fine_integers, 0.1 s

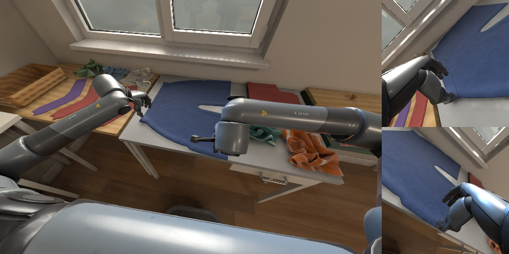R 402 -55 852, 0 1 -100, 99 -11 -1, 50, tips 17 13 123, 27 80 125, 6 80 124, -16 81 121. L 544 303 851, 0 0 -100, -99 11 0, 50, tips 17 -13 123, 27 -80 125, 6 -80 124, -16 -80 121. Base. Head 8 52. Camera 125 11 1297, 61 9 -79, 14 -99 0
40224,-5509,85204,-23381,-20875,-2,5003,1701,1335,12347,2655,7986,12458,560,7989,12438,-1559,8053,12115,54357,30276,85057,20910,-23420,55,5014,1700,-1337,12348,2656,-7988,12458,560,-8015,12436,-1558,-8039,12107,0,0,0,1414,9075

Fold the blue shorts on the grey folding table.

40545,-5503,84324,-23376,-20878,6,5016,1713,1324,12345,2650,8017,12428,560,7989,12413,-1585,8033,12113,54265,30270,84184,20909,-23416,59,5025,1712,-1326,12346,2650,-8018,12428,560,-8004,12410,-1583,-8017,12105,-2,0,1,1418,9074
